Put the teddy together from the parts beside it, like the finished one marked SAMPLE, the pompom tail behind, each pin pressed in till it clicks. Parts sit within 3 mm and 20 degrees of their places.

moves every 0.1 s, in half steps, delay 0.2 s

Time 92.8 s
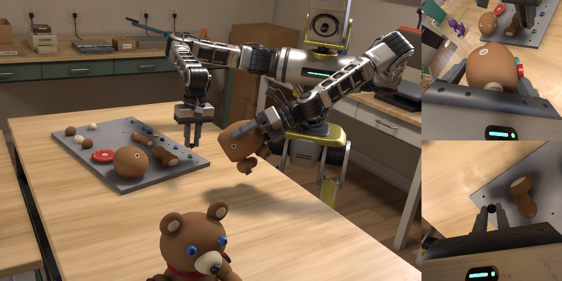C524 R491637552500600500407500462019e477578623 L528619518416555493536564568098e631553547

R405472518
R425484513
R454502507
R478516503
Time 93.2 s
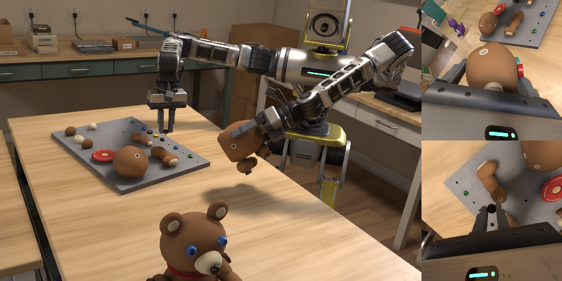C524 R472631556500600500407500462019e476579628 L528619518416555493536564568098e631553547

R492518500
R498514499
R501508498
hold
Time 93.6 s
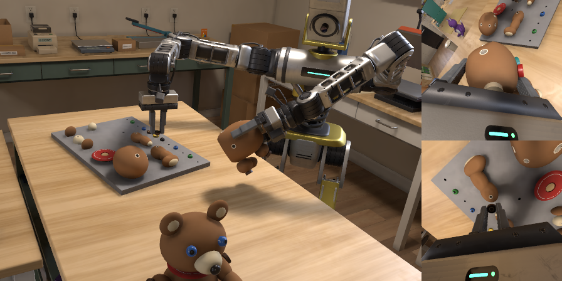C524 R468634556500600500407500462019e476580628 L528619518416555493536564568098e631553547

hold
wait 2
R501508498
R504516493
R504522491
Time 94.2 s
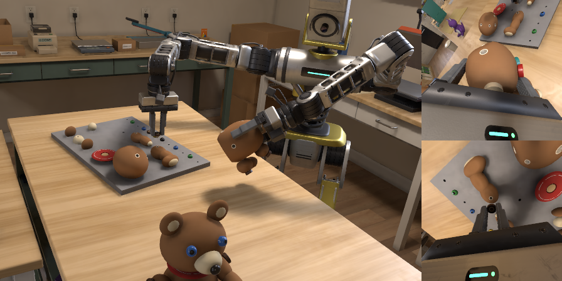C524 R469636556500600500407500462019e476580627 L528619518416555493536564568098e631553547

R504524491
R503522495
R501520498
R500518500
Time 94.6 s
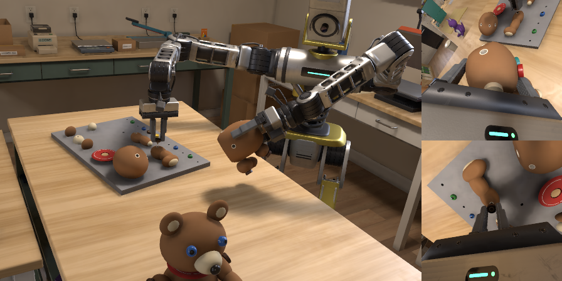C524 R469640554500600501407500462019e476581625 L528619518416555493536564568098e631553547

R500518500
R500516500
R500514500
hold
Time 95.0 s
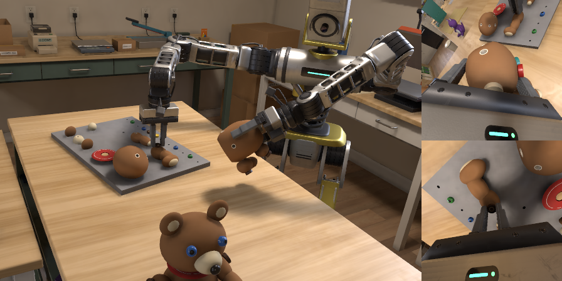C524 R469643554500600500407500462019e476582625 L528619518416554493536564568098e631553547

hold
R500508500
R500502500
R500490500
R500476500
R502460500500498500500
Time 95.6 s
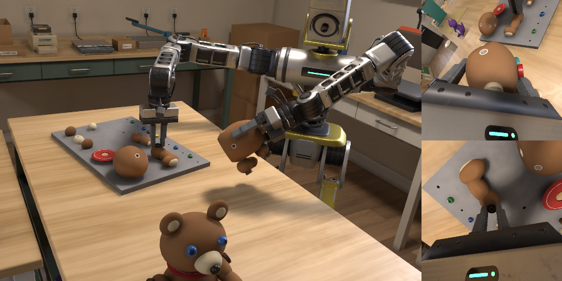C524 R469643554500600500407500462019e476582625 L528619518416555493536564568098e631553547

R506450499500492498500e502480501
R517444487496474493500
R531440478495456489500
R544438468492436484500
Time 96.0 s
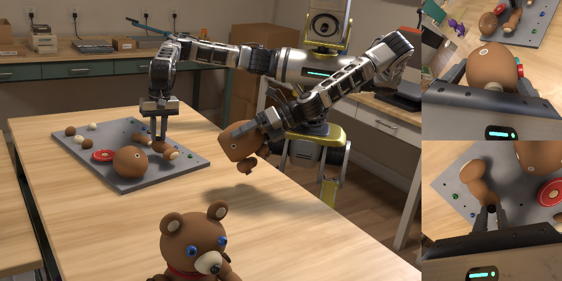C524 R471633553502600499411501454019e477578625 L528619518416555493536564568098e631553547

R553440464487422481500
R558442461482416480500
R558442461479414481500
R558442459475414482500
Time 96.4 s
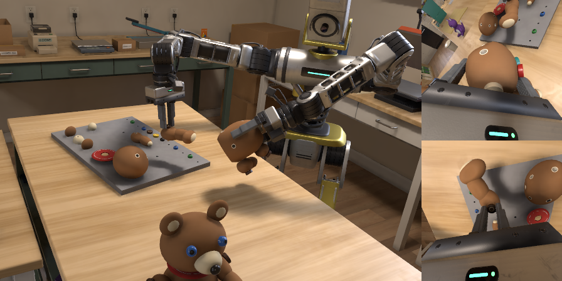C524 R480621546514599495442505419019e479575619 L528619518416555493536564568098e631553547

R558442459471416483500e516482465
R560442460467416484500
R560440460463418485500
R558442461459420486500
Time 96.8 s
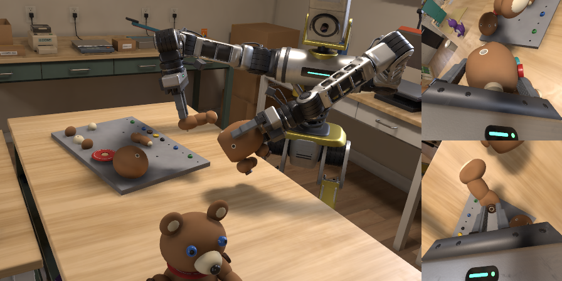C524 R494607536534594490510486401019e482572611 L528619518416555493536564568098e631553547

R556440459455422487500
R558440461451424488500
R558442461450426488500
R551452464452436491500
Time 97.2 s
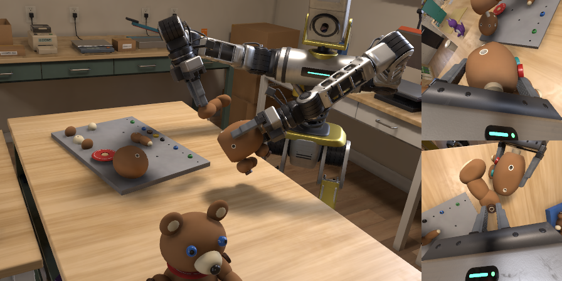C524 R507594527550585486558454432019e486571602 L528619518416555493536564568098e631553547

R544466470459448494500
R532488480472466495500
R522508488484482496500
R511516495493492498500
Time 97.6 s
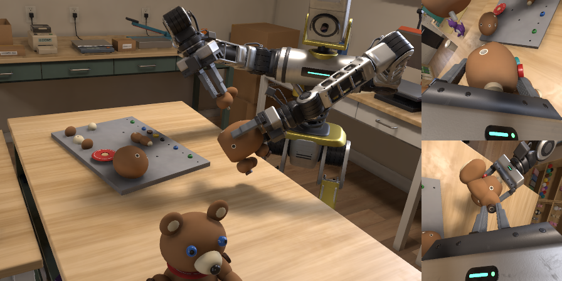C524 R516586521560578483574438473019e490572596 L528619518416555493536564568098e631553547

R504512499
R502508501
hold
hold
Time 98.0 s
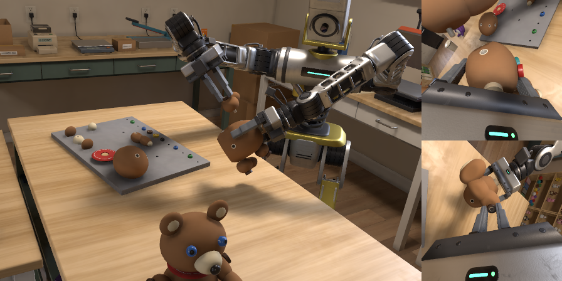C524 R518589520562577483574436480019e490574596 L528619518416555493536564568098e631553547

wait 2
R490508502
R479518505
R465532509e488508511
R459540508
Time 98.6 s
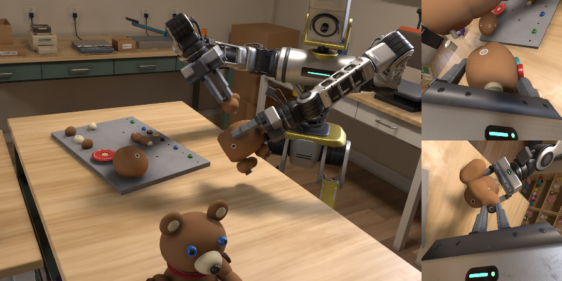C524 R516590520562577483574436480019e489575597 L528619518416555493536564568098e631553547

R463542509
R477540506
R494530501
R508522500
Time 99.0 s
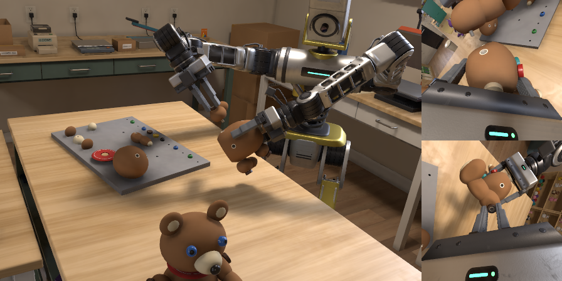C524 R509599522562577483574436480019e486578599 L528619518416555493536564568098e631553547

R512516499
R512514497
R512512497 L500496500
R514512499 L496492501499502502500
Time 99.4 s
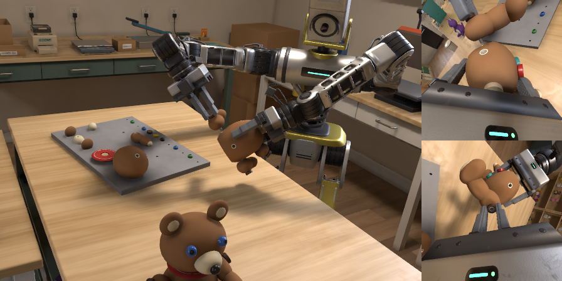C524 R510604522562577483574436480019e486580600 L528619518416555493536564568098e631553547

R516512500 L490484502500502506500
R519514501 L486478503501502510500
R523516500502498500500 L481472505
R525516500 L479472505501500510500
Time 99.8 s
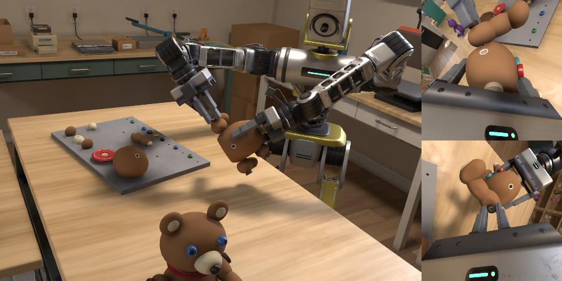C524 R512605521561577482574436480019e485581601 L528619518416554494537564568098e631554547

L481472505501500510500
L481474505
R518518498 L486482503500500508500
R514518497 L490488502501500504500
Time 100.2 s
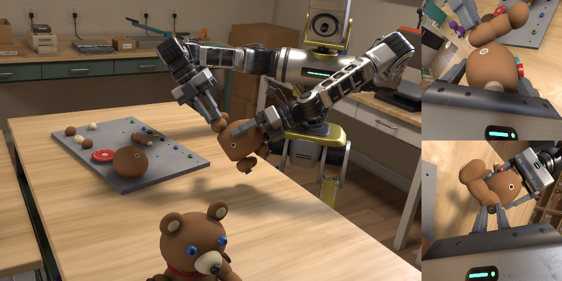C524 R512605521561577482574436479020e485581601 L528619518416554494536564567098e632554547

R512516497 L496494501500500502500
L498498500500500500500
L500498500
hold
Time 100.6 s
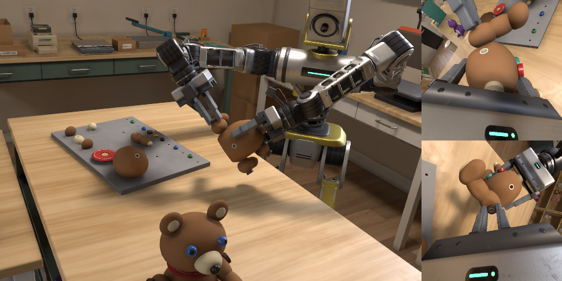C524 R512606521562577483574436480020e485581600 L528620518417555494537564568098e631553547

hold
hold
R506504500500498500507
hold
R504502501
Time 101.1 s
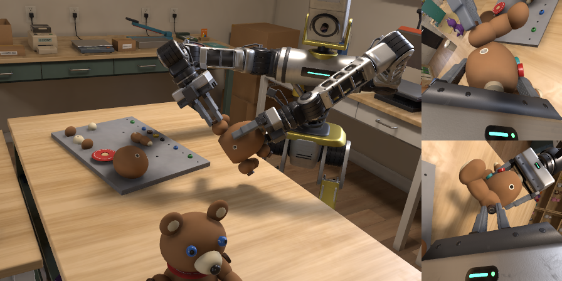C524 R513607521562577483574436480020e485581600 L529620518417555494537564567098e631553547

R500498500
R496494501
R494492501
R494492501
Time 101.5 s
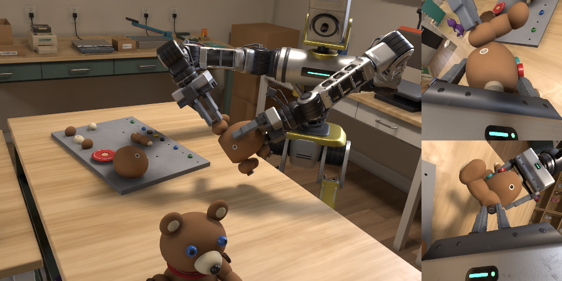C524 R512606521562577483574436480020e486581600 L528620518417555494537564568098e631553547

R494492501
hold
hold
hold
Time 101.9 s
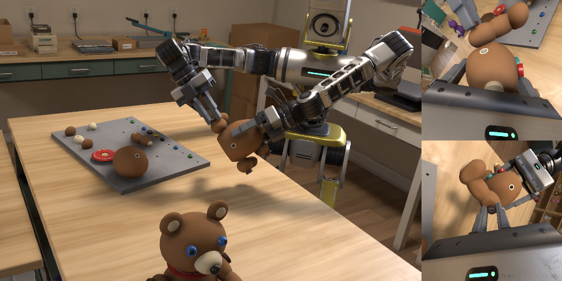C524 R512606521562577484574436480020e486581600 L528619518416554494537564568098e631553547

R496496501500500500510
R496496501500500500509
hold
hold
